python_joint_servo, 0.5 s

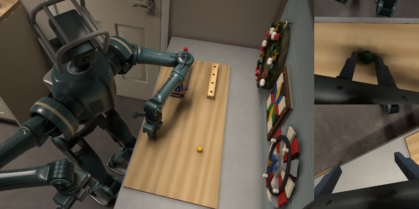R joints 29 105 -10 125 -67 98 -148, 291 -389 240, 0 0 -100, 0 100 0, 110. L joints 80 30 -96 124 77 -86 97, 316 69 38, -1 0 -100, -4 100 0, 37. Torso joints 345. Base. Camera 660 -532 1121, -30 56 -78, 88 48 0
right.servo_j([0.502, 1.836, -0.168, 2.184, -1.176, 1.711, -2.589])
right.gripper.move(0.110)
left.servo_j([1.400, 0.531, -1.670, 2.170, 1.349, -1.500, 1.697])
left.gripper.move(0.037)
torso.move(0.345)
base.move(0.000, 0.000, 0.000)

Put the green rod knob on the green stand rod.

left.servo_j([1.382, 0.530, -1.685, 2.162, 1.323, -1.488, 1.694])
left.gripper.move(0.000)
